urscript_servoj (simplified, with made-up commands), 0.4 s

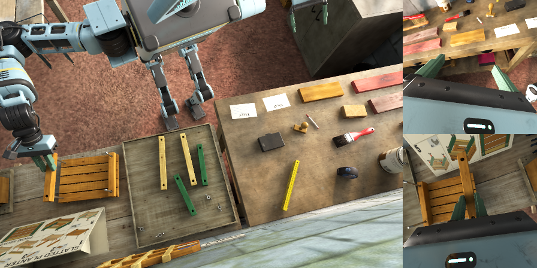R joints 125 118 -88 117 -101 61 21, 367 -632 138, 54 -18 -82, -33 -94 0, 21. L joints -6 29 91 137 97 -88 133, 255 520 183, 81 -11 -58, -39 -84 -39, 110. Torso joints 313. Base. Camera 730 -250 964, -28 17 -94, 44 90 3
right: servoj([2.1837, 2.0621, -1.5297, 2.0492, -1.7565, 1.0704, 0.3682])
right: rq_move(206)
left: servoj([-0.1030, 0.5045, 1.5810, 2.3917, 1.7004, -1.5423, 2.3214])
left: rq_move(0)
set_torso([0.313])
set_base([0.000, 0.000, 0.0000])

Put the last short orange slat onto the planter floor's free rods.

right: servoj([2.1782, 2.0636, -1.5453, 2.0497, -1.7654, 1.0496, 0.3717])
right: rq_move(255)
